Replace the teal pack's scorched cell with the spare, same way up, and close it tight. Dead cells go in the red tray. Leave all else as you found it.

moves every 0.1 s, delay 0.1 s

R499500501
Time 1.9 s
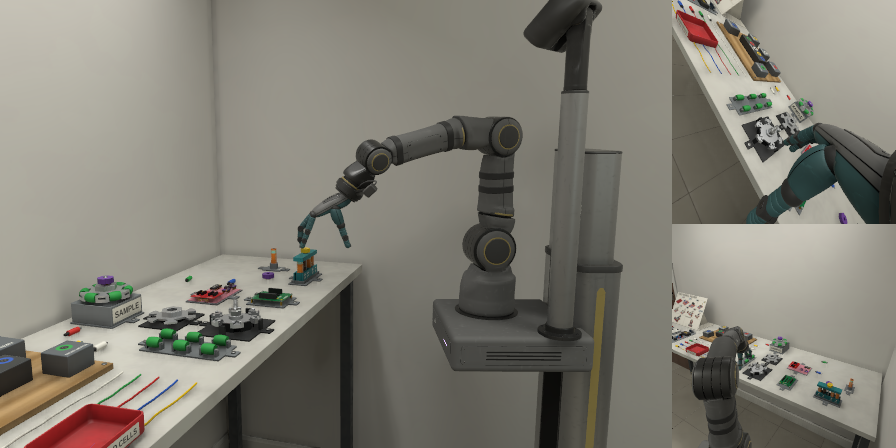C510 R493565553500600500400500501081t513490603i518589604m503590605e593507582

R499497501
R499490501e500491500
R500480501e500482500
R500472501e501474500
R500470501e500472500
R499471500e500472500
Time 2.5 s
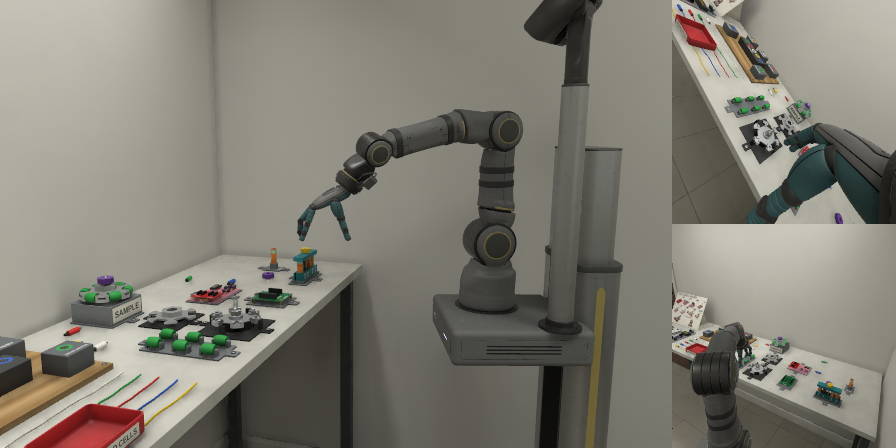C510 R493559553500600500400500500081t513490603i518589604m503590605e593502582

R499478500e499474500
Re499483500
R500495501
hold
hold
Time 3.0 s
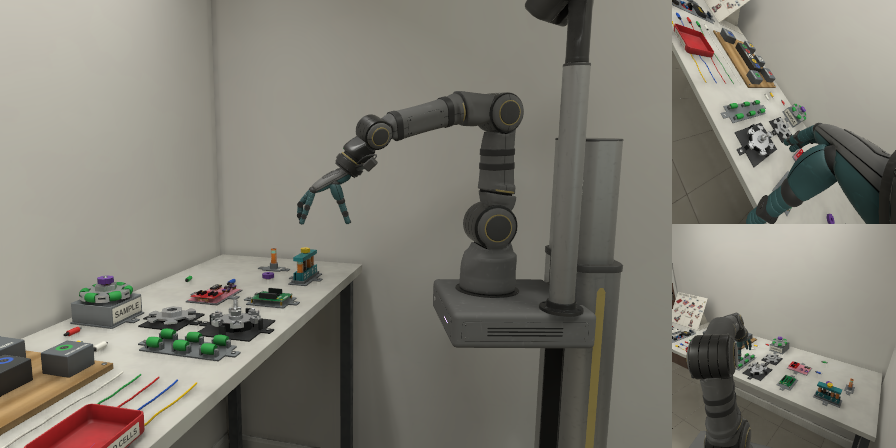C510 R493551553500600500400500501081t513490603i518589604m503590605e592493582

hold
hold
B503501498
B512505493
B525510487
B537515480
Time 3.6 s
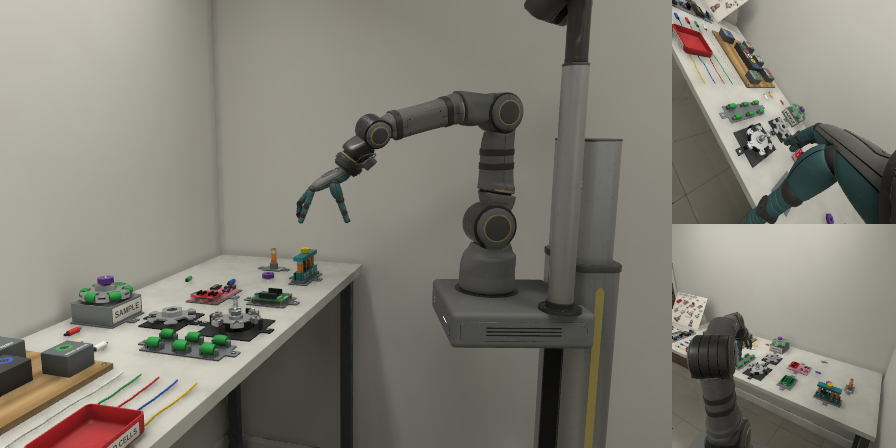C510 R492551554500600500400500501081t513490603i518589604m503590605e591493581

B546518475
B553521471
B558522468
B560523467
B559522468
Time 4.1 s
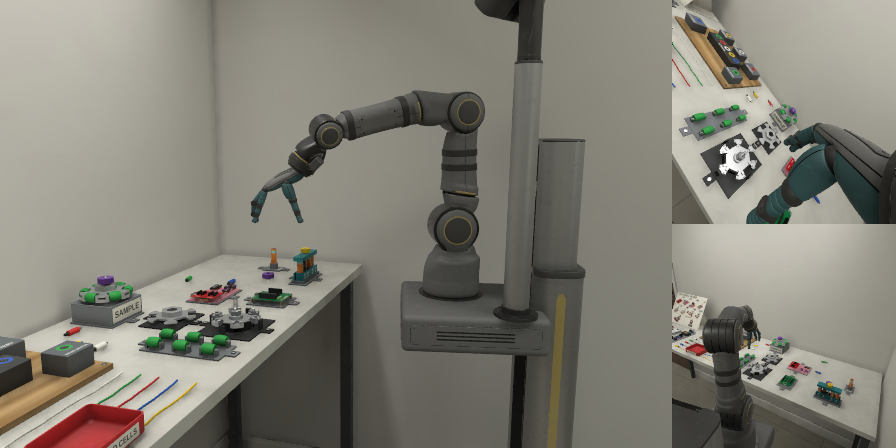C510 R464551555500600500401500511081t513490603i518589604m503590605e565493574

B555521470
B548518473
B539515478
B528511484
B516507491
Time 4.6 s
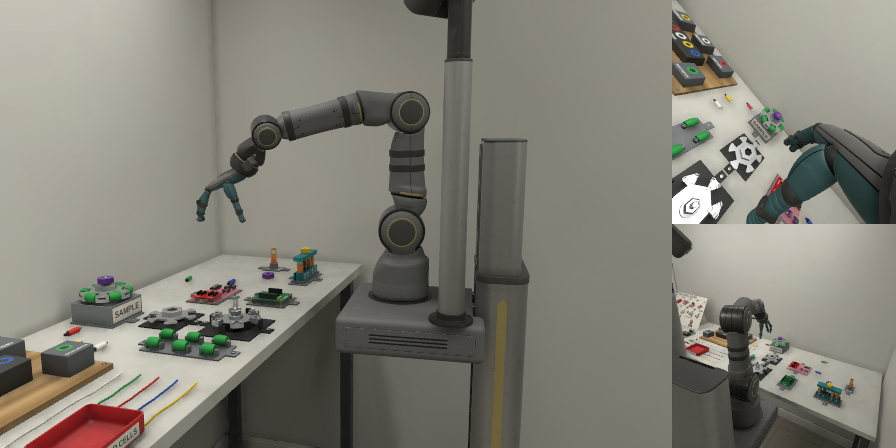C510 R433551561500600500402500521081t513490603i518589604m503590605e537493568

hold
hold
R501499501
hold
hold
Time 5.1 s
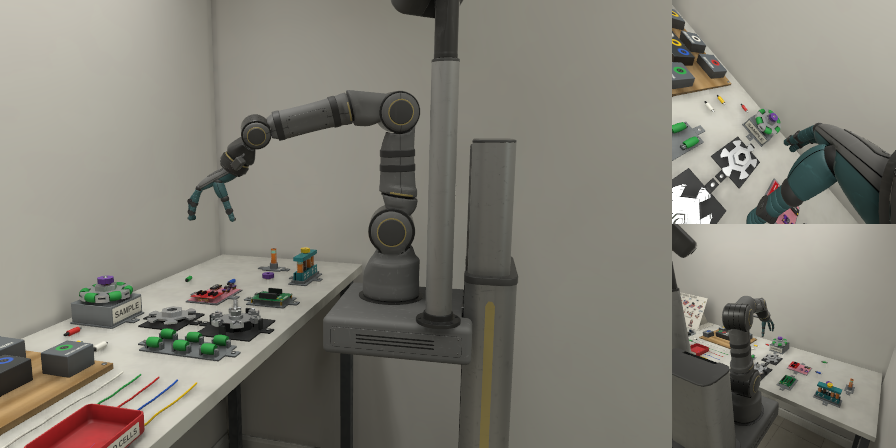C510 R430551562500600500403500523081t513490603i518589604m503590605e533493568

hold
hold
Ri501500500m501500500
Ri502500500m502500500
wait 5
R503501507500503500500t500504501i500492501m500495500
R506503514500507500500t500510501i500487501m500489500
R511505524500512500500t500512501i500487500m500488500
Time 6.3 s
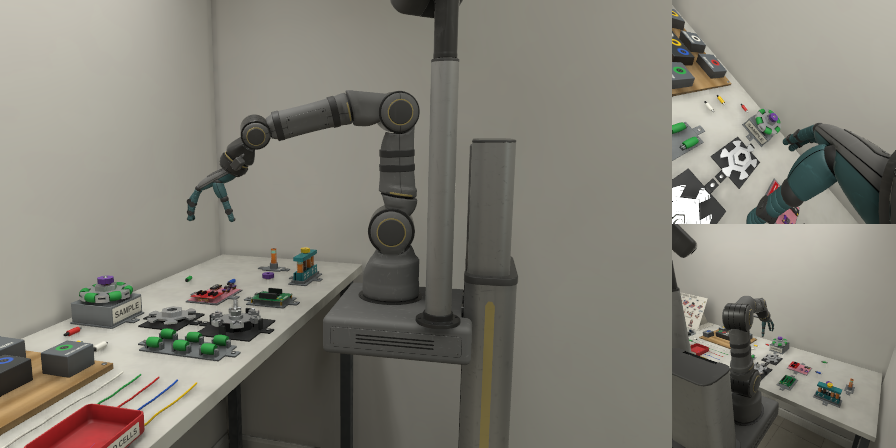C510 R429551562500600500403500523081t513491604i520586605m505588605e533493568

R514507530500516500500t500512500i500489500m500488500
R517508536500520500500t500511500i500495500m500488500
R518509540500522500500t500505500i500495500m500495500
R519509543500523500500t500505500i500496500m500495500
R520509544500523500500t500505500i500498500
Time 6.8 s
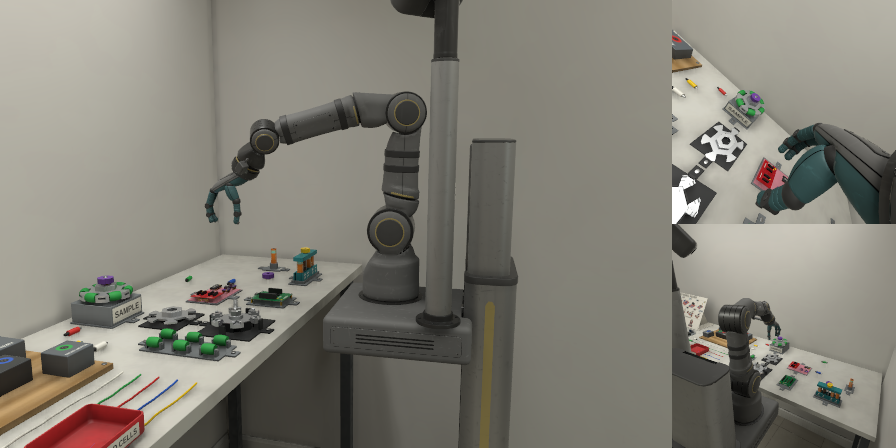C510 R435554574500600500411500545051t513507605i520571605m505570605e537494567

R520509544500523499500t501521497i500491499m500490498
R520510543500524499500t500501500i500499500m500499500
R520510543500524499500
R520510543500524500500
R520509544501523500500
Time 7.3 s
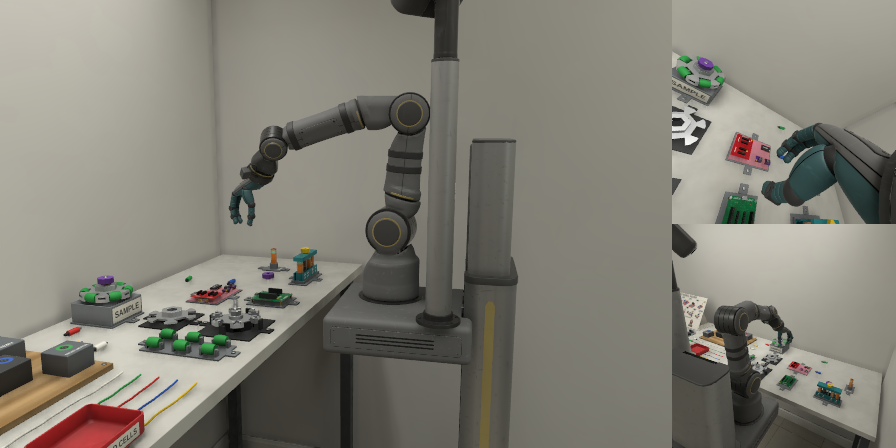C510 R443558592500600499431501572039t513515604i520566605m505566605e539494565

R520510544501523500500
R520510544500523500500
R520510543500523500500
R520510543500523500500
R520509543500524500500
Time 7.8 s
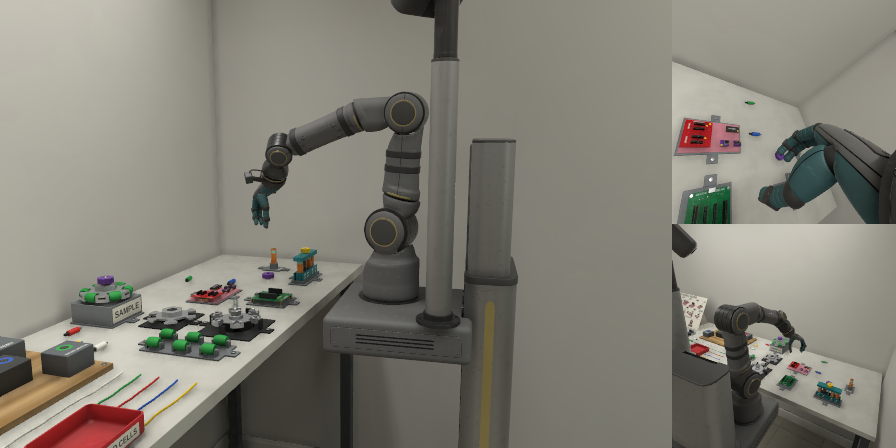C510 R452562610500600499458500591044t513511605i520567605m505568605e537494565

R520510544501524499500
R520512543501524499500
R519515543501523500500
R520518543500523500500
R520520544500523500500
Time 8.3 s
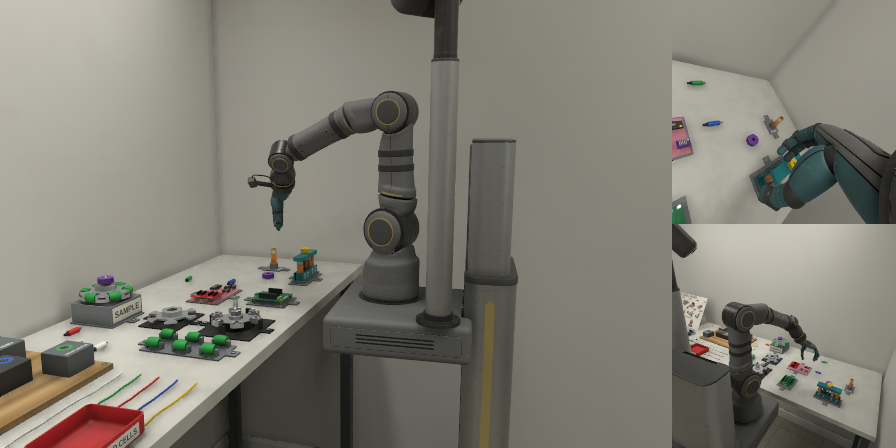C510 R460567628500600500491500600044t513511605i520567605m505568605e531493569

R520521543500523500500
R520522543500523500500
R519521541501522500500
R518519538501520500500
R515517533501518500500
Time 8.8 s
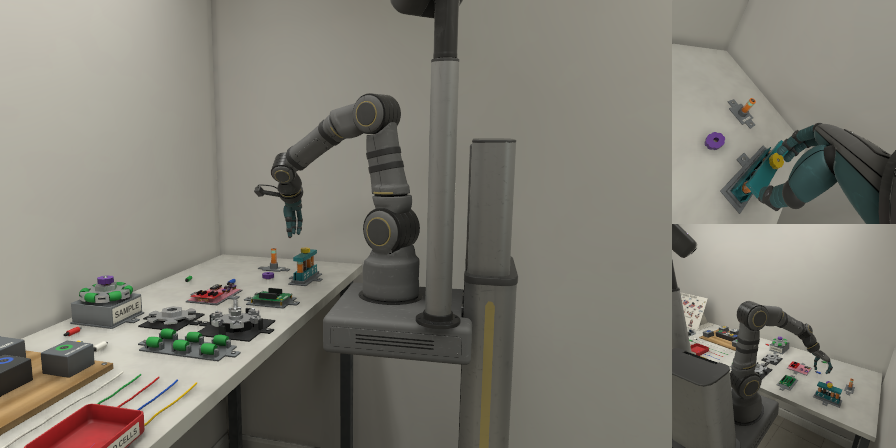C510 R468575646500600499524501597044t513511605i520567605m505568605e521494577

R512514526500514500500
R509510519500514500500
R505506511500525500500
R502503506500540500500
R500501502500552499500
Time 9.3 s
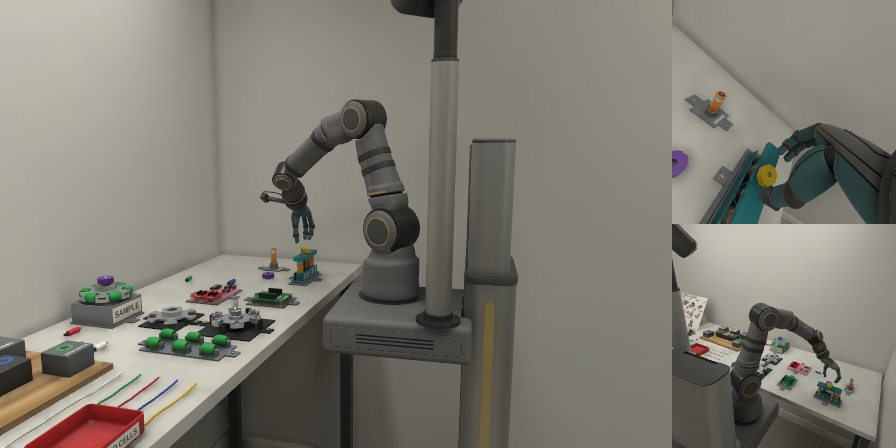C510 R474581656500600500548501588044t513511605i520567605m505568605e514497585

R499500501500557499500
R499500500500559499500
R499500500500559500500
R499500499500559500500
R500500499500559500500
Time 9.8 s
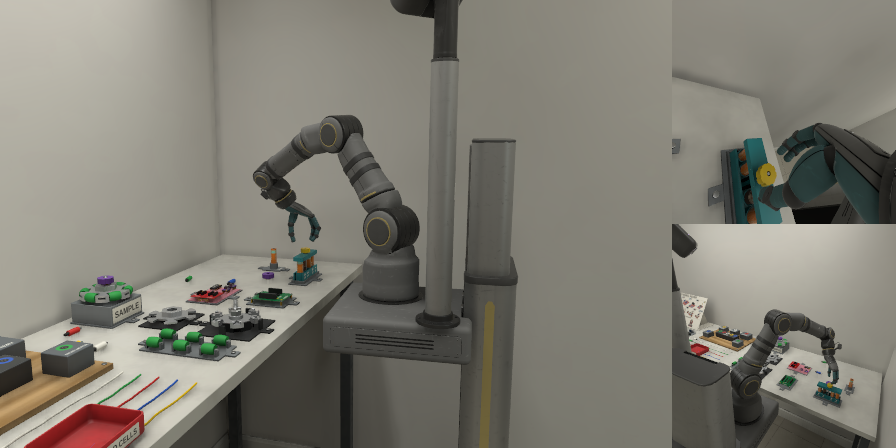C510 R473581657500600500596500527044t513511605i520567605m505568605e501507595

R500500500500559499500
R500500500499556499500
R500500500499540499500
hold
hold
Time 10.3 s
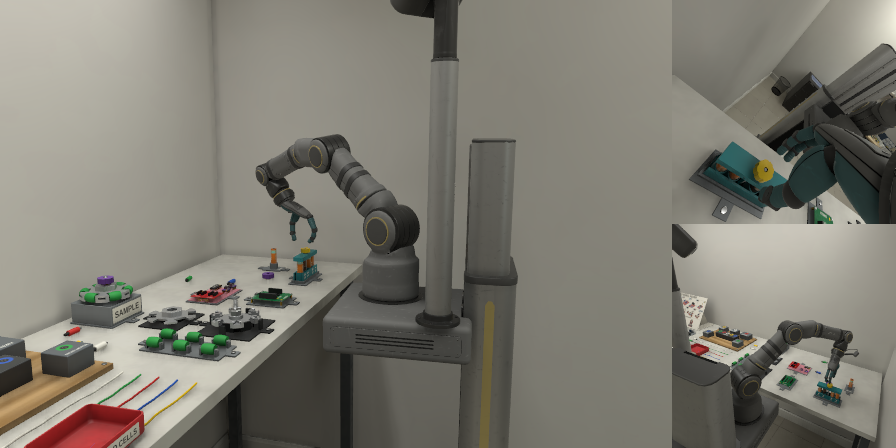C510 R473581657500600500586500449044t513511605i520567605m505568605e494518606

R500499500
hold
hold
R503508499e504498502
R506516499
R506522499
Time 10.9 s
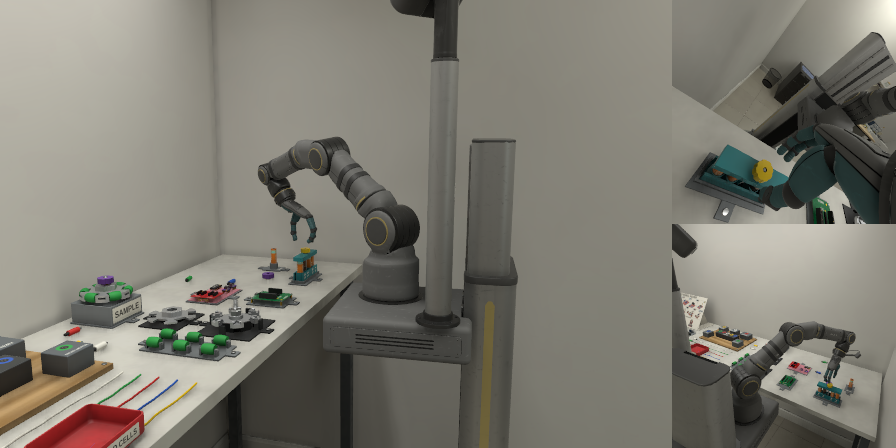C510 R474582657501600499583499444044t513511605i520567605m505568605e495519607

R504521499
R501515500
hold
R500502500
hold
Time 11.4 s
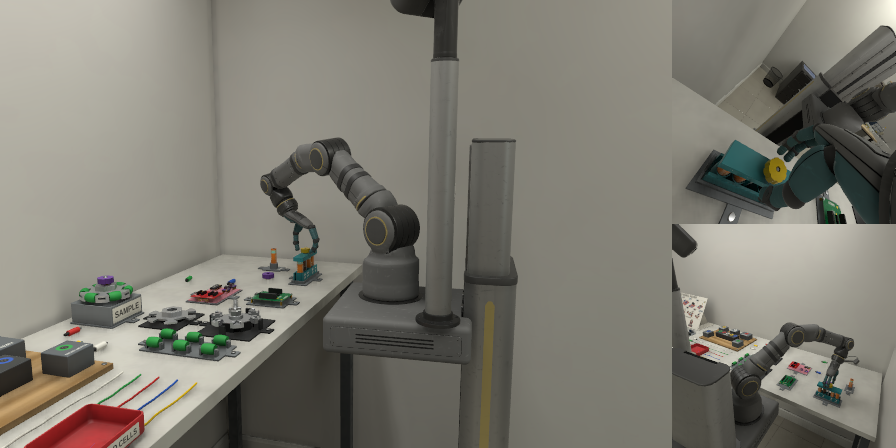C510 R475589657501600499583499444044t513511605i520567605m505568605e495520608

hold
hold
Rt500505500i500495500m500495500
hold
Ri500495500m500495500
Rt500504500i500495500m500495500
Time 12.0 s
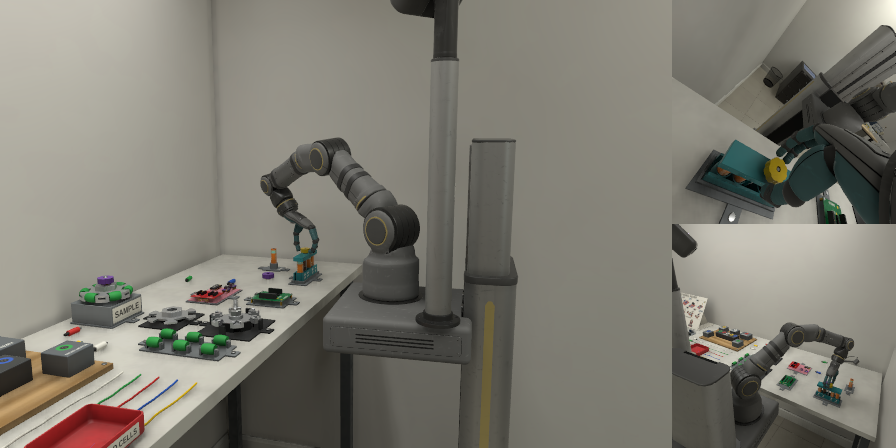C510 R475589657501600499583499444036t513515605i520563605m505563605e495520608

Rt500504500i500495500m500495500
Rt500504500i500495500m500495500
Rt500505500i500495500m500495500
Rt500505500i500495500m500495500
Rt500505500i501500500m500495500
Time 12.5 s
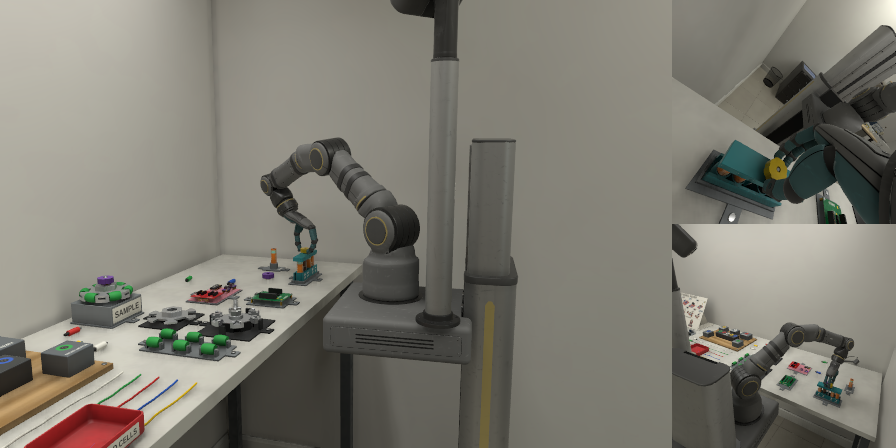C510 R475589657501600499583499444024t513520605i520557606m505556606e495520608

Rt500505499i500497499m500498499
Rt501514496i499493498m500494497
Rt501517495i498491497m500492496
R500500500500493500500
R500500500500481501500t501517495i499490498m500491497
R500499500500465501500
R500499500501450500500
